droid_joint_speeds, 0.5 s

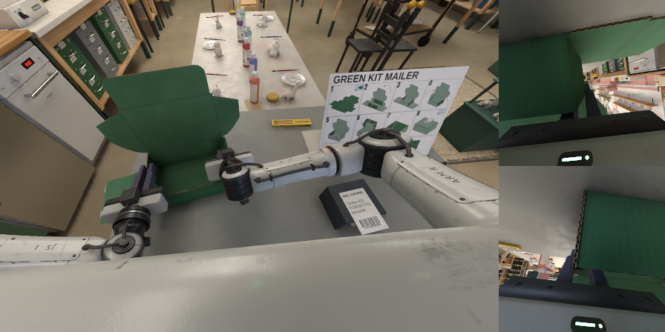R joints 63 13 -99 106 6 -82 93, 506 49 43, 79 17 -59, -20 98 2, 27. L joints 59 60 -120 134 -36 -94 117, 437 282 75, 94 19 -28, -19 98 0, 14. Torso joints 356. Base. Head -5 57. Camera 138 -6 512, 54 -5 -84, -9 -100 0

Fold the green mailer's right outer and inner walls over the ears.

[-0.01, 0.00, -0.01, 0.00, -0.02, 0.00, 0.01, 0.88, 0.00, 0.00, 0.00, 0.00, 0.00, 0.00, 0.00, 0.89, 0.000, 0.000, 0.000, 0.000, 0.00, 0.00]
